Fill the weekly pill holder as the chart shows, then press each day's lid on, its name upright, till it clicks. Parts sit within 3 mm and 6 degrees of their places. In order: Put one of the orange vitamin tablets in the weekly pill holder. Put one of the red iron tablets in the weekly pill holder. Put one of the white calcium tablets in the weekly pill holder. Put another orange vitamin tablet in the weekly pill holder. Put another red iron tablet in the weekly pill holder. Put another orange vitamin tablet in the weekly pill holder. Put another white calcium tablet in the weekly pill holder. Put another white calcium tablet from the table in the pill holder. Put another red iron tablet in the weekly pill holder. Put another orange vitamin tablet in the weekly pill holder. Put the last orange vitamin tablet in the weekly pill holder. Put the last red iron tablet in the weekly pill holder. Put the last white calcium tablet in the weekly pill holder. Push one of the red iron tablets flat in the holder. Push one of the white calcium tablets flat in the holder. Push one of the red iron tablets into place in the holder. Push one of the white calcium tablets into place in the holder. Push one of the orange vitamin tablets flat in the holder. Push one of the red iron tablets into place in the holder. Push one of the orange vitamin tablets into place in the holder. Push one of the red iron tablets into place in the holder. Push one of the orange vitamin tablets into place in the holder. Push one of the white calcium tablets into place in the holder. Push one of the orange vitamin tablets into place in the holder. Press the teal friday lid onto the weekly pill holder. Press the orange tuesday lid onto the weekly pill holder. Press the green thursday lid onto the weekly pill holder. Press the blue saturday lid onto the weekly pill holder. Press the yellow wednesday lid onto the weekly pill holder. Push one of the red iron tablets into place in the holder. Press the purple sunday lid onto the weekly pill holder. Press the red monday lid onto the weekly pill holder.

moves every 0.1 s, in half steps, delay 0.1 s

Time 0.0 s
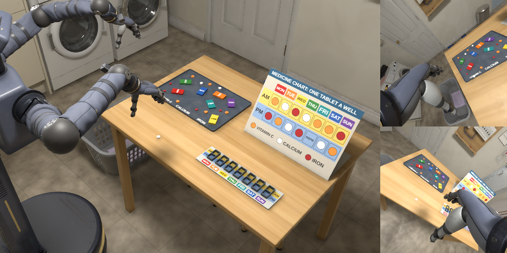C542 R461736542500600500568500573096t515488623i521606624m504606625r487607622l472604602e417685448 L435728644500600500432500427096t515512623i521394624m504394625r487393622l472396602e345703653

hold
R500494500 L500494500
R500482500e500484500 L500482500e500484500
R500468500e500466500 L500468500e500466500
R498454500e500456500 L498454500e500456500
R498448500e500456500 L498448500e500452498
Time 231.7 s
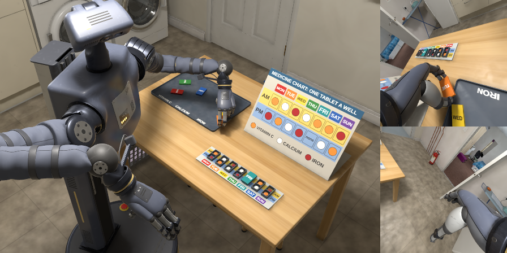C542 R479713402500600500594500467096t515488623i521606624m504606625r487607622l472604602e376662404 L535795589500600500501500600054t515488624i524419625m506419625r490457556l478458551e463750635

L498500378500554500500
L498504378500554500500
L498508378498554500500
L497510380498554500500
L498510388498550500500
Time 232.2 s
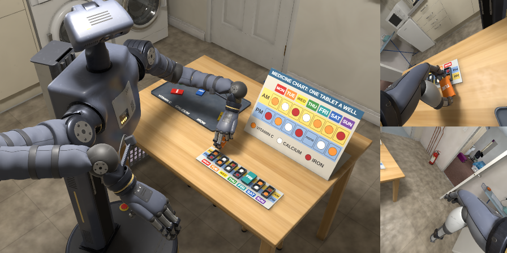C542 R479713402500600500594500467096t515488623i521606624m504606625r487607622l472604602e376662404 L534796556500600501550499587054t515488624i524419625m506419625r490457556l478458551e485755623

L498510415498536500500
L499508445500524500500
L498506475
L499502494
L500500500498500500500
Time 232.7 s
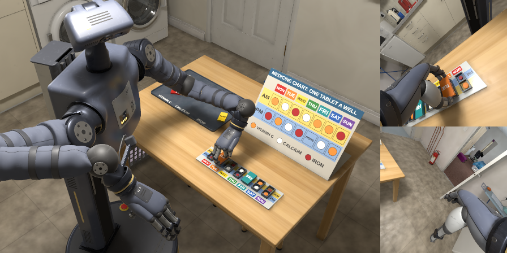C542 R479713402500600500594500467096t515488623i521606624m504606625r487607622l472604602e376662404 L534799540500600501570499571054t515488624i524419625m506419625r490457556l478458551e498760607

hold
hold
L500510502
L499518504
L499518504
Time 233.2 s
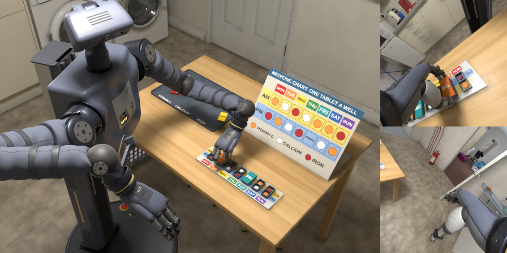C542 R479713402500600500594500467096t515488623i521606624m504606625r487607622l472604602e376662404 L534800540500600500570500571054t515488624i524419625m506419625r490457556l478458551e497760607

L500514502
L500514500
L500514498
L500516500
L500520500
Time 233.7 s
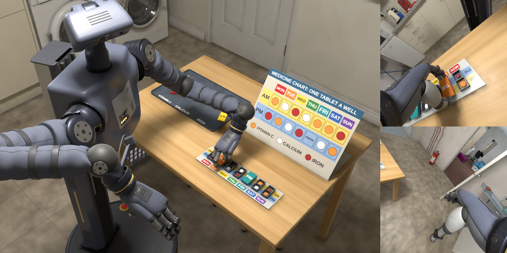C542 R479713402500600500594500467096t515488623i521606624m504606625r487607622l472604602e376662404 L534803540501600500570500571054t515488624i524419625m506419625r490457556l478458551e496761607

L500520502
hold
hold
L502506502e497506493
L502498502t501479497i499510499m500509499
Lt500493500i500504500m500503500
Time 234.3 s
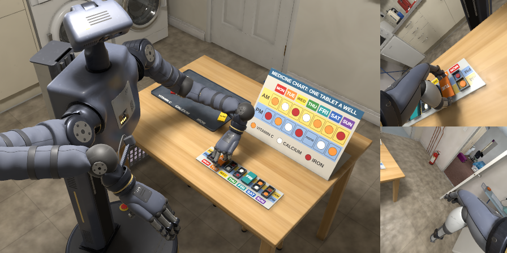C542 R479713402500600500594500467096t515488623i521606624m504606625r487607622l472604602e376662404 L534803540501600500570500571054t515488624i524420625m506420625r490457556l478458551e496762606

L500500502t500501500i500499500m500499500
Lt500502500i500498500m500499500
Lt500503500i500497500m500497500
Lt500504500i500496500m500496500
Lt500505500i500495500m500493500r500502504l500502504
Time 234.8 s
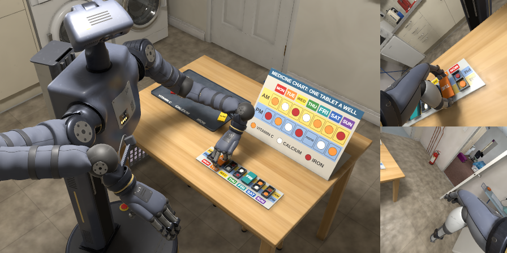C542 R479713402500600500594500467096t515488623i521606624m504606625r487607622l472604602e376662404 L534803540500600500570500571060t515492624i524417625m506417625r490457556l478458551e496762606

Lt500503500m500496500l500501503
Lr500502507l501502506
Lr500500504
Lr500500503l500500503
Lr500500502l500500502
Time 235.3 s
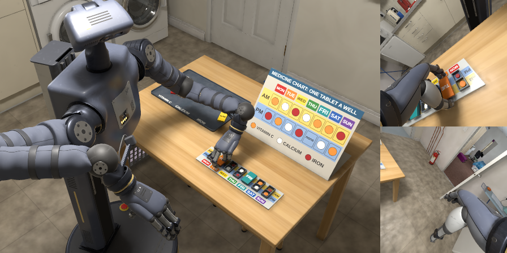C542 R479713402500600500594500467096t515488623i521606624m504606625r487607622l472604602e376662404 L534803540500600500570500571069t515495624i524412625m506412625r490459563l479461557e496762606

hold
Lr500500502
Ll501500501
Lr500500502
L500492500r500501501
L500484502
L498474514500494500500
L493470531500486500500
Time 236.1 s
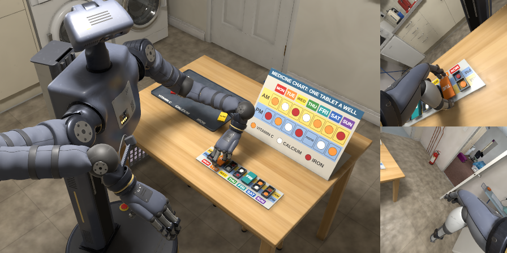C542 R479713402500600500594500467096t515488623i521606624m504606625r487607622l472604602e376662404 L534802540500600500570500571069t515495624i524412625m506412625r490460566l479461559e496761607

L481470564500470502500
L473476591500458502500
L470486609500450500500
L469496614500446500500e389458593
L467500616500444500500e379460573
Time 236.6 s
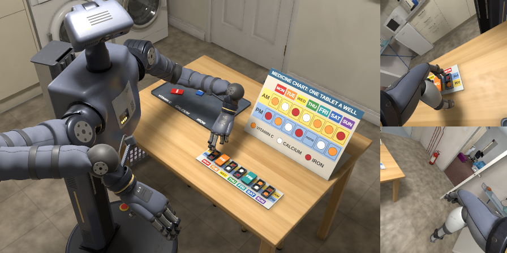C542 R479713402500600500594500467096t515488623i521606624m504606625r487607622l472604602e376662404 L529795559500600500545500589069t515495624i524412625m506412625r490460566l479461559e482755626

L467502616500444500500e372468550
L466502618502444500500e372478526
L466502622502444502500
L465502626502442502500
L465504626502440500500
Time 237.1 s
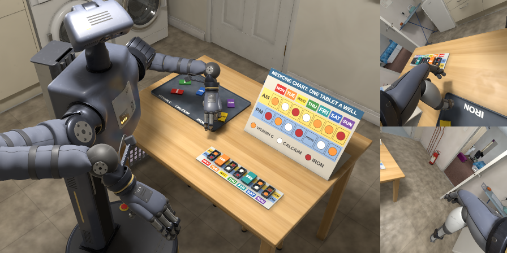C542 R479713402500600500594500467096t515488623i521606624m504606625r487607622l472604602e376662404 L520795591500600499494501600069t515495624i524412625m506412625r490460566l479461559e448747637

L465504624502440500500
L465502624500442502500
L465504624500442502500
L465504624502442500500
L465504624502442500500
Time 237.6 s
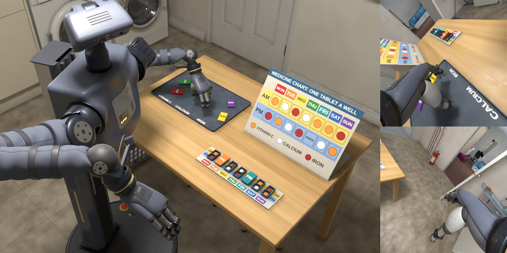C542 R479713402500600500594500467096t515488623i521606624m504606625r487607622l472604602e376662404 L511794624500600499443501582069t515495624i524412625m506412625r490460566l479461559e424746631

L463504624502442502500e479524468
L466506622500440502500e491528470
L466510620500440500500
L466512620500442500500
L467514616500444502500
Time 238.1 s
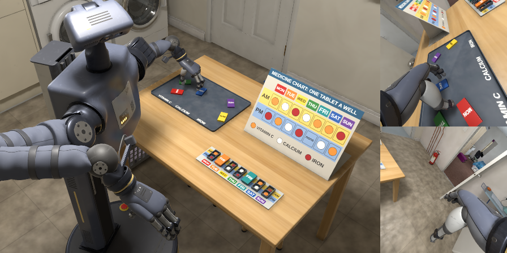C542 R479713402500600500594500467096t515488623i521606624m504606625r487607622l472604602e376662404 L502795658501600500408501540069t515495624i524412625m506412625r490460566l479461559e418749625

L475512591500456502500
L482512560502472500500
L491508529502486500500
hold
hold
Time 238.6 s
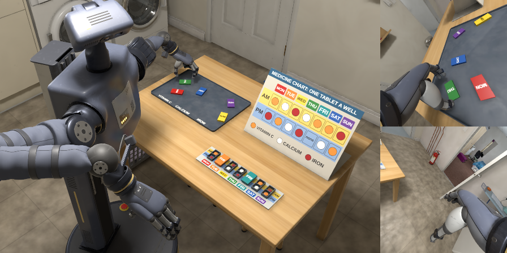C542 R479713402500600500594500467096t515488623i521606624m504606625r487607622l472604602e376662404 L496797679500600500400500507069t515495624i524412625m506412625r490460566l479461559e419749626

L500504498500500500500
hold
hold
hold
L500516500
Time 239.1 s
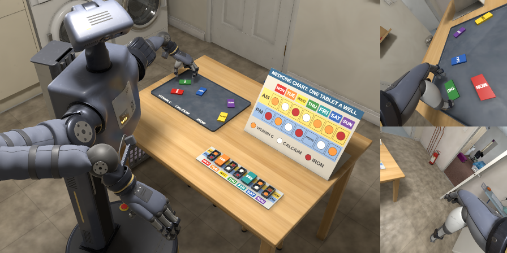C542 R479713402500600500594500467096t515488623i521606624m504606625r487607622l472604602e376662404 L496798679500600500400500506069t515495624i524412625m506412625r490460566l479461559e419749626

L500534500
L500538500
L500530500
L500520500
L500510500
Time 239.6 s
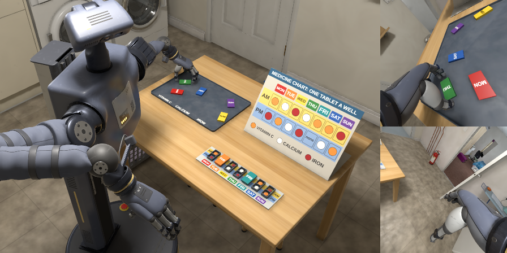C542 R479713402500600500594500467096t515488623i521606624m504606625r487607622l472604602e376662404 L496805679500600500400500507069t515495624i524412625m506412625r490460566l479461559e421751625

L500504500
hold
Lt500496500i500505500m500504500
Lt500495500i500506500m500505500
Li500506500
Lt500495500i500505500m500505500
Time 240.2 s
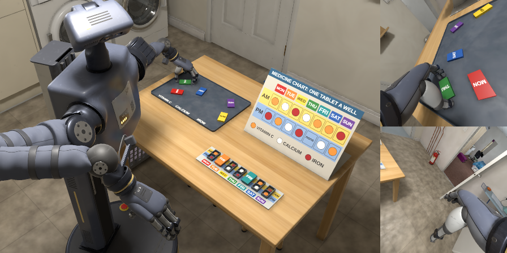C542 R479713402500600500594500467096t515488623i521606624m504606625r487607622l472604602e376662404 L496806679500600500400500507063t515494624i524416625m506415625r490460566l479461559e421752624

Lt500495500i500505500m500504500
Li500505500m500505500
Lt500499500i500501500m500500501
Lt501489500i499504500m500503500r500500499l500500499
Lt501479498i499509499m500508498r500500497l500500497
Lt502472495i499513498m500512497
Lt502473496i499513498r500500497
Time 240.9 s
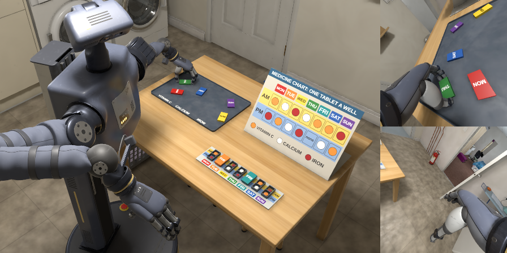C542 R479713402500600500594500467096t515488623i521606624m504606625r487607622l472604602e376662404 L496806679500600500400500507056t515490625i524420625m506419625r490460565l479461558e421752624

L500502500t502472495i499515498m500513497r500500497l501499498
Ll501499498
Lr500500497l501499498
Lr500500497l500500498
hold
L500494500r499499498l500500498
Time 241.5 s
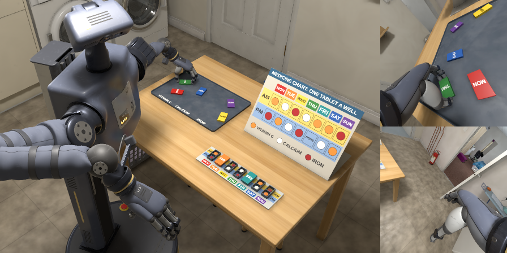C542 R479713402500600500594500467096t515488623i521606624m504606625r487607622l472604602e376662404 L496806679500600500400500507054t515489624i524420625m507420625r491460559l479460554e421752624

L500486498
L504474488500504500500
L511468469500512500500r500499499l500499499
L522464441500524500500
L530466414500536500500
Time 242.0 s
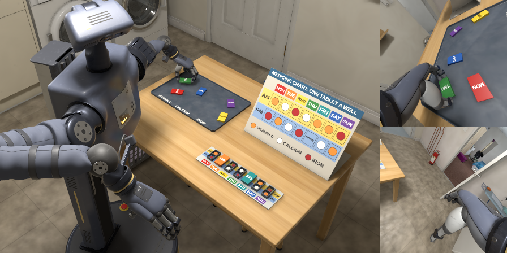C542 R479713402500600500594500467096t515488623i521606624m504606625r487607622l472604602e376662404 L497801676500600500401500511054t515489624i524420625m507420625r490459557l479459552e420751625

L535474396500544500500r500499499l500499499
L539484389500548500500
L541492385498550500500
L541496383498550500500
L541500385498548500500
